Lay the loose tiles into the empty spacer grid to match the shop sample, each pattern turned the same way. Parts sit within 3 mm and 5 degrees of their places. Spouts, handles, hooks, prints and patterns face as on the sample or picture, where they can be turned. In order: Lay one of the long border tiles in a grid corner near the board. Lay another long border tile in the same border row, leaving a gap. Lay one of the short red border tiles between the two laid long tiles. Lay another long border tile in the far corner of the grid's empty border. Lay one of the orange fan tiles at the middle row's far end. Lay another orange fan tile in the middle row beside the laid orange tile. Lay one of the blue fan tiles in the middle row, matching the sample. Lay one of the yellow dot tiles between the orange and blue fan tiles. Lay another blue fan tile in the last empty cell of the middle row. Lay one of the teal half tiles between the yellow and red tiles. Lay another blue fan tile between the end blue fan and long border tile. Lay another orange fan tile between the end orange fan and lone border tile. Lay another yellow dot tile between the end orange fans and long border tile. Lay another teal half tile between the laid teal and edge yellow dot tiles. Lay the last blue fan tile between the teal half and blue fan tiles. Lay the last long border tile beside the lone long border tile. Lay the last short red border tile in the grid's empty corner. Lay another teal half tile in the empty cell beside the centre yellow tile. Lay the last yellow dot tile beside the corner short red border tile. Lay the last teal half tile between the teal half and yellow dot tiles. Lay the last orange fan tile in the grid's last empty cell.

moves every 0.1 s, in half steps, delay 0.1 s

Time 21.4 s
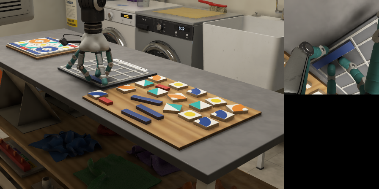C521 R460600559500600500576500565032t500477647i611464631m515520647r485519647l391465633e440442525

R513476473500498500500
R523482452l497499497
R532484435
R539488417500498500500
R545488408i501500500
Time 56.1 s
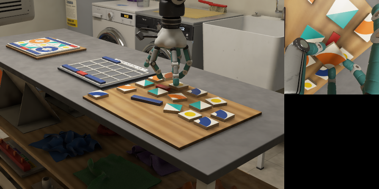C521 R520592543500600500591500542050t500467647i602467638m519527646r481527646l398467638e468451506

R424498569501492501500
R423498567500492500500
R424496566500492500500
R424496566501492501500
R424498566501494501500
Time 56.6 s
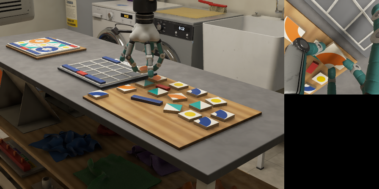C521 R500592561500600500587500548050t500467647i602467638m519527647r481527647l398467638e457448516

R426498567501494501500
R426498567500492500500
R426498567500492500500
R424498566501492501500
R424496566501492501500
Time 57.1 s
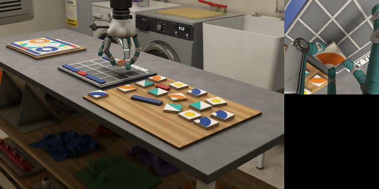C521 R480592580500600500584500554050t500467647i602467638m519527647r481527647l398467638e446449527

R424498566501492501500
R424500566500492500500
R429502564500492500500
R433502560503492500500
R442506552503494500500
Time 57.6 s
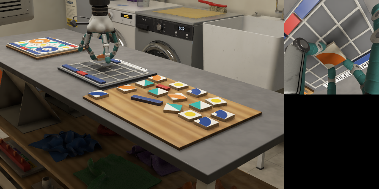C521 R460593598500600500580500560050t500467647i602467638m519527647r481527647l398467638e434453535

R449506545501494501500
R459508535501494501500
R470508527501494501500
R481506515500496500500
R489504508
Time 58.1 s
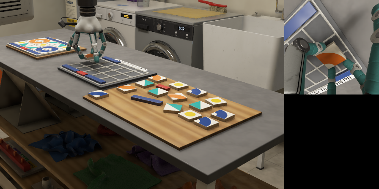C521 R449595608500600500576500564050t500467647i602467638m519527647r481527647l398467638e427458541

R494500503
hold
hold
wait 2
R501498496
R503498494
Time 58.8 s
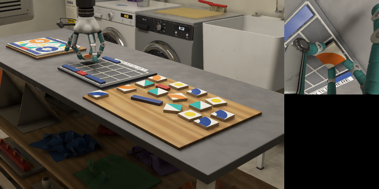C521 R447596609500600500576500565050t500467647i602467638m519527647r481527647l398467638e426459542

hold
hold
hold
R501508499
R501518499t500503499m500498499
R501520496t500501500m500499500r500499500
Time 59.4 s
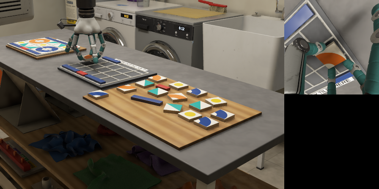C521 R448597609500600500576500565050t500467647i602467638m519527647r481527647l398467638e427460542

R500514497t500499500m500501500r500501500
R500508497m501501500r499501500
Rt500499500m501501500r499501500
Rt500499500m501501500r499501500
Rt500497500m502503500r498503500
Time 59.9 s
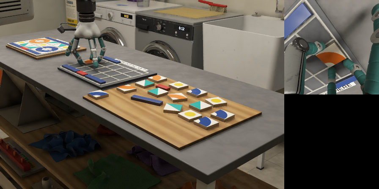C521 R448601609500600500576500565053t500466647i602467638m520528647r480528647l398467638e427463543

hold
Ri504499498r499502500l496499498
R501496499i507498495m501500500r499500500l493498495
R501484499i508497494l492497494
R501472496
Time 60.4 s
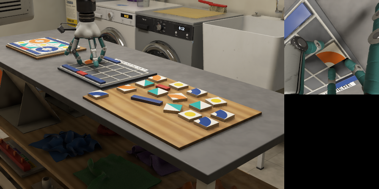C521 R448600609500600500576500565058t500463647i607465634m522531647r478530647l393466634e427463543

R507470485i506498494
R514476472i504499496l496499496
R524482454500502500500i503499497
R535484438i504499496l496499496
R543486421500502500500i504499496l498499498
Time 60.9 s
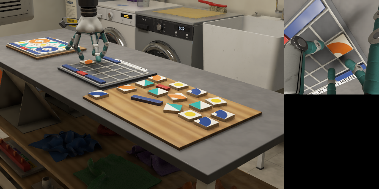C521 R452594602500600500577500564058t500463647i610464632m522530647r478530647l391465633e428456539

R549488413500502500500
R552492407500502500500
R552494407500502500500i502499498l496499496
R552496407
R552498407499502499500i503499497
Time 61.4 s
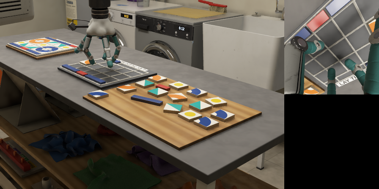C521 R465592579500600501578499563058t500463647i611464631m522530647r478530647l391465632e437445530

R550500406
R552502407500502500500
R552504407
R550504409500502500500
R547506414
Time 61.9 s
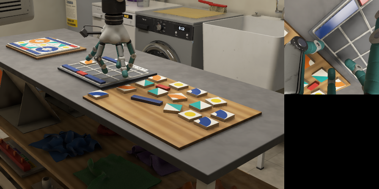C521 R479593555500600501579499562058t500463647i611464631m522530647r478530647l390465632e447440519

R542508423497502500500
R533508439
R523508455499502499500
R513506473
R506502486
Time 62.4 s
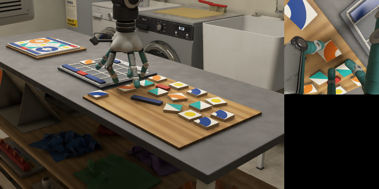C521 R488595539500600500580500560058t500463647i611464631m522530647r478530647l390465632e455440511

R503500494
hold
hold
R499498499
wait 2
R499498499
R497498500
hold
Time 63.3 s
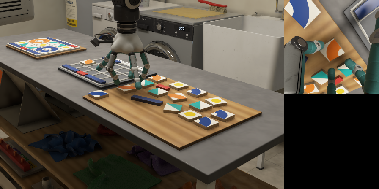C521 R488596538500600500580500560058t500463647i611464631m522530647r478530647l390465632e456440510

hold
hold
R500516497
R500532497500502500500
R500532497
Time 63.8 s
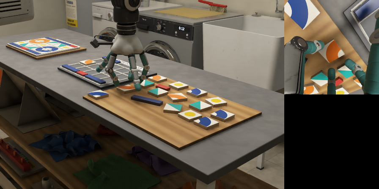C521 R488598538500600500580500560058t500463647i611464631m522530647r478530647l390465632e457441511

R501522499t500503500i502499498m498498500r502498500
R500512497t500506500m496495500r504495500
R499506499
R499502499t500506500m496495500r504495500
Rt500503499m499498499r501498499l497499497
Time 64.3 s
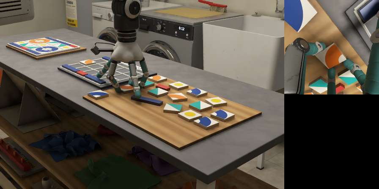C521 R488602538500600500580500560051t500467647i612464630m520527647r480527647l390465632e459445512

Rt500504498i498501502m498497498r502497498l499499499
Ri497501503l501500501
Ri496501504m499497499l502500501
Ri496501503l502501502
hold
R499500499i498501502l503501502
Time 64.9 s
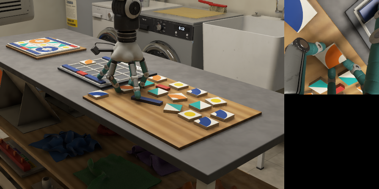C521 R488603538500600500580500560050t500467647i607465634m519527646r481527646l392465634e459446513

R499490499i496501503r501497499l501500501
R499478499
R496470504i499500501l502501501
R490468513i499501501l501500500
R483470528500498500500
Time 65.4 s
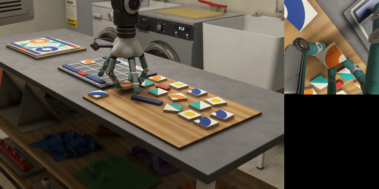C521 R488598539500600500580500560050t500467647i605466636m520527647r481527646l395466636e457443512

R478474541i501500499r500497499l503501502
R473480555501498501500i501500499
R464484566501498501500i500500499
R455488577500496500500i498500501m500497499
R453492586i497501502
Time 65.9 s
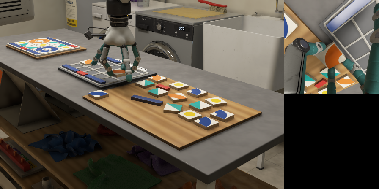C521 R480593553500600500579500561050t500467647i604467637m519527647r480527646l398467638e450440516

R452496589
R452498589501498501500
R454498587501496501500
R454500584
R457502582
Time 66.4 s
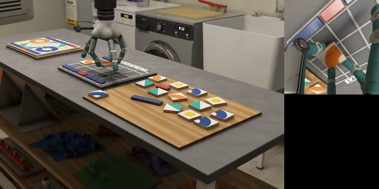C521 R468593577500600500577500563050t500467647i601467638m520527647r480527646l398467638e440444527

R460504576503498500500
R465506565503496500500
R471508553
R478508538500498500500
R486506528
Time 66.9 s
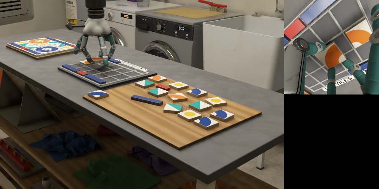C521 R458595596500600500576500565050t500467647i601467638m520527646r480527646l398467638e433452535

R491504517
R496502507
R499500501
hold
hold
R500498497
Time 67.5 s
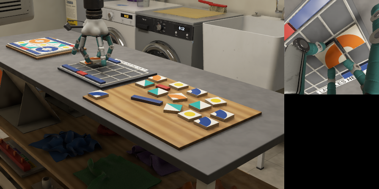C521 R456596599500600500576500565050t500467647i601467638m520527646r480527646l398467638e432455538

hold
hold
R501498496
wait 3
R501508499
R503516497t500503499r500498500
R503518497t500501500m500499500r500499500
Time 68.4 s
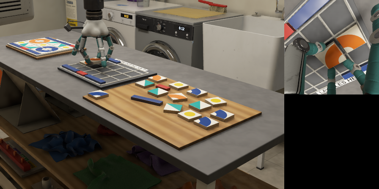C521 R456598599500600500576500565050t500467647i601467638m520527646r480527646l398467638e432456538

R501514499t500499500m500501500r500501500
R500510497m501501500
Rt500499500m501501500r499501500
Rt500499500m501501500r499501500
R500498497t500497500i503499498m502502500r498502500l497499498
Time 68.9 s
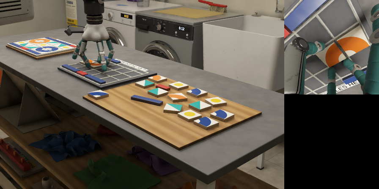C521 R457601599500600500576500565053t500466647i601467638m520528647r480528647l398467638e433458539

Ri507498495m501502500l493498495
Ri509497493l491497493
R500496497i508497494l492498494
R500484497i505498495l495498495
R501472496i503499497
